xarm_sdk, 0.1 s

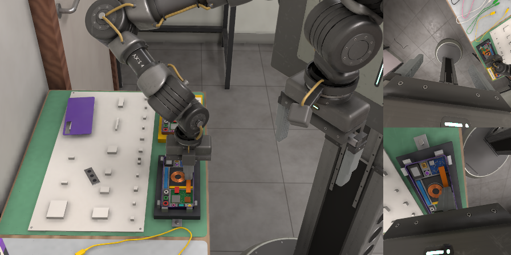R 301 -254 35, 0 1 -100, -77 64 0, 0. L 368 120 445, 0 0 -100, 0 -100 0, 110. Base. Camera 840 398 957, -48 -57 -67, -77 63 1
right.set_servo_cartesian([300.7, -254.2, 35.0, 179.8, 0.2, -129.6])
right.set_gripper_position(0)
left.set_servo_cartesian([368.0, 120.4, 445.4, -180.0, 0.0, 0.1])
left.set_gripper_position(850)
base.move(0.0, 0.0, 0.0)

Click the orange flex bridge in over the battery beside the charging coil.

right.set_servo_cartesian([300.4, -254.6, 30.0, 179.8, 0.3, -129.7])
left.set_servo_cartesian([368.1, 120.5, 445.4, -180.0, 0.0, 0.1])
base.move(0.1, 0.0, 0.0)
